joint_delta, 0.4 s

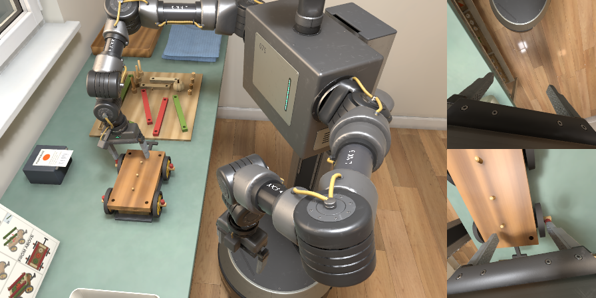R joints 98 24 -122 92 -60 14 -83, 523 -206 868, -13 7 -99, 87 -48 -14, 100. L joints 113 45 -126 140 -65 -3 -157, 364 298 940, 0 0 -100, -41 91 0, 110. Torso joints 743. Base. Camera 579 686 1761, -28 -64 -72, -91 41 0

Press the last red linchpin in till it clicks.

R472496494474517495482500 L499498500495500502497500 B500500500
